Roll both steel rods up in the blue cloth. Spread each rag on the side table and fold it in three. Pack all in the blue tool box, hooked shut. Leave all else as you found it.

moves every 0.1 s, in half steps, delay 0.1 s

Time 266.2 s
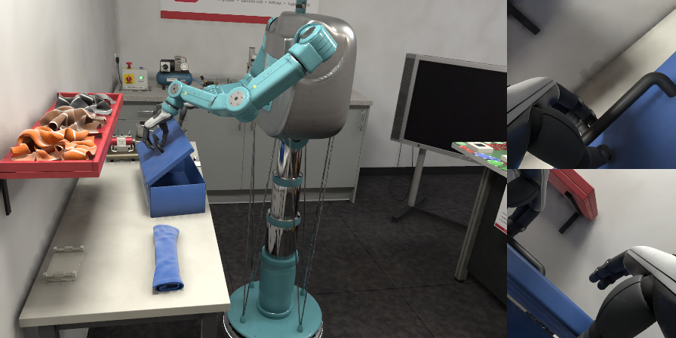C522 R416633683450584479423445467093t515492624i521599626m504599626e503601759 L416641638510599504596490528020t516469623i521434625m504434625e494589600

hold
Rt500507501 Lt499513503
Lt499513503
Lt499513502
hold
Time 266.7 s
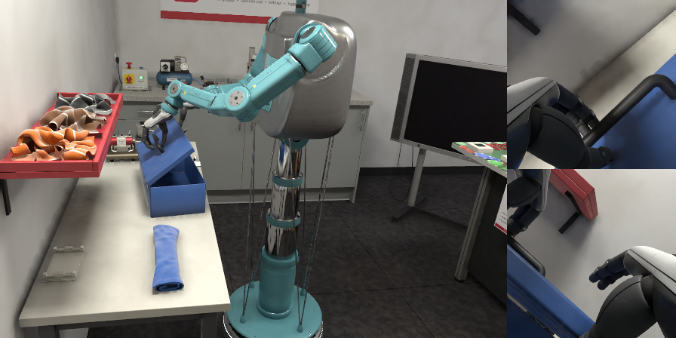C522 R416633683450584479423445467090t516494624i521599626m504599626e504602759 L415641638510599504596490528022t515471624i521434625m504434625e494589600

Rt499506502 L504498502t499514502
L502486501498502499500
L501466498497502503500
L502450495496500505500t500507500
L503438493498500505500t501498499
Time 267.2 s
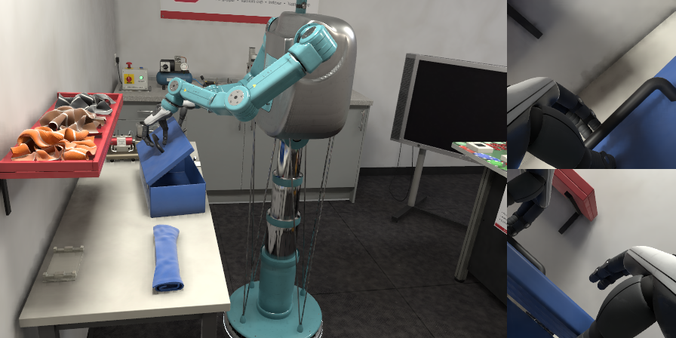C522 R416632683450584478423445467090t515495625i521599626m504599626e504601759 L416638638509600503596490527032t514482626i521434625m504434625e493588599

L507434490499500508500t501491498
L521436483498502510500t501490499
Rt500504500 L535442476497502512500t500492499
L547450468496504514500e523508442
